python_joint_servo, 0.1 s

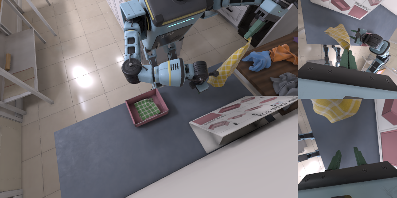R joints 116 27 -85 94 94 -81 -24, 520 -51 108, -3 25 -97, 100 2 -2, 40. L joints 139 33 -69 83 118 -101 63, 503 121 401, 0 -41 -91, 1 -91 41, 2. Torso joints 378. Base. Camera 807 -440 819, -44 13 -89, 39 92 -6
right.servo_j([2.020, 0.463, -1.486, 1.644, 1.642, -1.414, -0.411])
right.gripper.move(0.040)
left.servo_j([2.429, 0.571, -1.212, 1.447, 2.067, -1.764, 1.103])
left.gripper.move(0.002)
torso.move(0.378)
base.move(0.000, 0.000, 0.000)

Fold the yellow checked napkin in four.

left.servo_j([2.428, 0.573, -1.210, 1.451, 2.065, -1.762, 1.103])
